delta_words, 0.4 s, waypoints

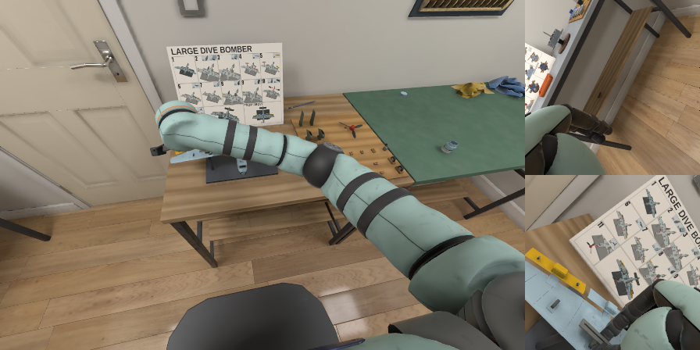R -147 390 385, 12 99 10, -13 -8 99, 0, tips 12 30 105, 14 47 106, 6 37 53. L -559 436 -104, 5 98 -21, 100 -5 3, 81, tips 13 10 103, 18 -89 104, 3 -90 105. Base. Camera 1338, 2 80 60, 100 -3 0

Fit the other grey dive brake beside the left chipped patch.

R down 6 away 2 tipnear 1 cw 1 tipright 1t501511496i501490496m500500500 L right 0 B500500500
